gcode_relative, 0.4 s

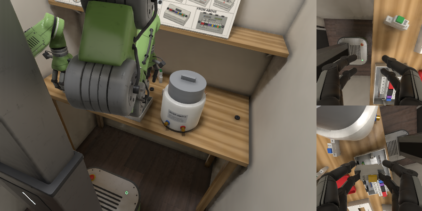R 363 -131 960, 0 -1 -100, -97 25 0, 61, tips 19 -39 147, 18 39 146, -18 28 149, -18 -28 149. L 249 190 917, 0 -1 -100, 100 0 0, 58, tips 18 37 146, 18 -36 147, -18 -38 147, -18 38 147. Base. Camera -254 -379 1442, 70 20 -68, 35 -93 8

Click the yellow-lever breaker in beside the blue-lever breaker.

T1 G91 G1 X0.0 Y-4.1 Z-0.6 A0.2 B0.0 C0.0 S61.7
T2 G91 G1 X0.0 Y-4.0 Z0.8 A0.2 B0.0 C0.0 S57.7
M100 (base) 0.0 -0.7 0.0
